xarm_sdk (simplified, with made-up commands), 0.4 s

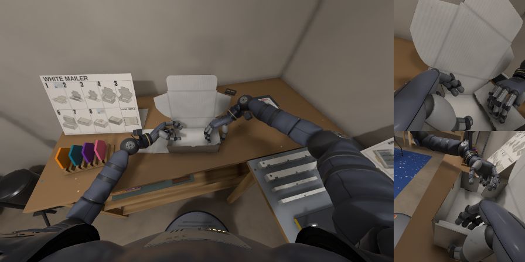R 491 -88 46, -42 10 -90, 1 99 11, 41, tips 15 21 124, 21 75 125, 4 79 125, -12 80 122, -27 77 109. L 514 92 75, 3 -94 -35, -99 1 -10, 46, tips 16 -16 125, 24 -77 125, 7 -77 125, -10 -41 65, -22 -39 59. Base. Head 1 52. Camera 124 1 586, 62 1 -79, 1 -100 0
right.set_servo_cartesian([490.7, -87.7, 45.8, 173.3, -24.6, -178.0])
right.set_gripper_position(363)
right.move_thumb(15.3, 21.1, 124.1)
right.move_index(20.8, 75.3, 125.3)
right.move_middle(3.9, 79.0, 124.9)
right.move_ring(-12.1, 79.5, 121.7)
right.move_little(-27.1, 77.4, 109.2)
left.set_servo_cartesian([514.1, 92.0, 75.2, -163.4, -68.7, -106.2])
left.set_gripper_position(408)
left.move_thumb(15.8, -15.9, 124.5)
left.move_index(23.6, -76.5, 125.2)
left.move_middle(7.1, -77.5, 125.0)
left.move_ring(-9.8, -40.7, 64.6)
left.move_little(-21.7, -39.2, 58.8)
base.move(0.0, 0.0, 0.0)
head.move(0.6, 51.9)

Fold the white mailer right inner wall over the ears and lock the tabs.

right.set_servo_cartesian([490.2, -92.0, 40.0, 177.2, -30.1, -178.4])
right.set_gripper_position(155)
right.move_thumb(15.4, 28.3, 122.9)
right.move_index(20.8, 68.7, 125.1)
right.move_middle(3.9, 73.6, 124.9)
right.move_ring(-12.1, 77.6, 121.8)
right.move_little(-27.9, 75.8, 109.1)
left.set_servo_cartesian([514.4, 92.0, 71.5, -164.5, -69.1, -105.2])
left.set_gripper_position(406)
left.move_thumb(14.8, -15.4, 124.4)
left.move_index(23.6, -76.7, 125.2)
left.move_middle(6.1, -76.7, 125.0)
left.move_ring(-9.8, -40.7, 65.0)
left.move_little(-21.5, -39.3, 59.0)
